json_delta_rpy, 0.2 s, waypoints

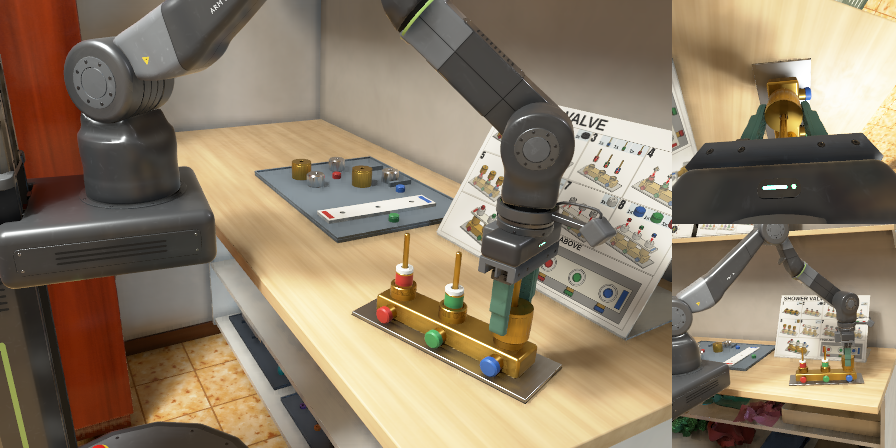R 485 -434 876, 0 0 -100, -90 -43 0, 48. Base. Camera 54 -951 1258, 33 86 -38, 94 -34 2

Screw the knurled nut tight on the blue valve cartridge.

{"arm": {"position": {"x": 1.0, "y": -0.8, "z": 0.0}, "rotation": {"roll": 0.0, "pitch": 0.1, "yaw": -27.5}, "grip": 0.35}, "base": {"forward": 0.1, "left": 0.0, "turn_left": 0.0}}
